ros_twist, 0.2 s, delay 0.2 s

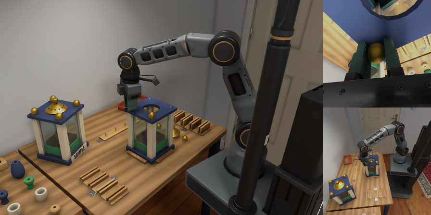R 437 270 999, 0 1 -100, -98 20 0, 24. Base. Camera -392 776 1516, 69 -55 -48, -61 -79 2

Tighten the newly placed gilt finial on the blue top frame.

twist: {linear: {x: 0.002, y: -0.002, z: 0.001}, angular: {x: 0.00, y: 0.05, z: -2.24}}
gripper: {position: 0.000}
cmd_vel: {linear: {x: 0.000, y: 0.000}, angular: {z: 0.00}}
